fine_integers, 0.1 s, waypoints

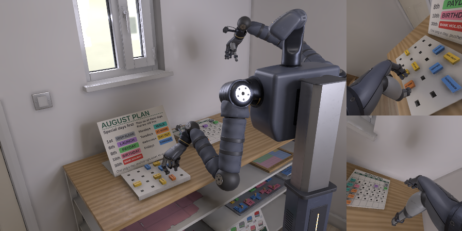R 613 -55 517, 0 0 -100, 100 0 0, 96, tips 15 -12 123, 21 106 124, 4 106 125, -13 107 122, -28 104 102. L 271 451 74, -1 7 -100, 22 -97 -7, 30, tips 14 -24 124, 23 -69 126, 6 -69 125, -10 -40 66, -21 -39 59. Base. Camera -792 726 745, 90 -26 -34, -29 -95 -6
61325,-5472,51682,-22210,-22216,4,9600,1496,-1197,12309,2111,10564,12424,396,10618,12530,-1254,10668,12163,-2815,10435,10223,27053,45111,7351,-30559,-3422,27,3003,1443,-2426,12423,2338,-6946,12557,640,-6913,12539,-984,-4037,6575,-2124,-3888,5921,0,0,0

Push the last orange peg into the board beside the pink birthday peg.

61397,-5455,51629,-22212,-22211,3,9600,1493,-1193,12310,2112,10562,12425,394,10616,12531,-1256,10666,12164,-2816,10434,10224,26303,45311,6779,-30512,-3761,101,2950,1455,-2415,12425,2340,-6950,12555,638,-6837,12535,-991,-4017,6569,-2097,-3892,5922,-1,8,0
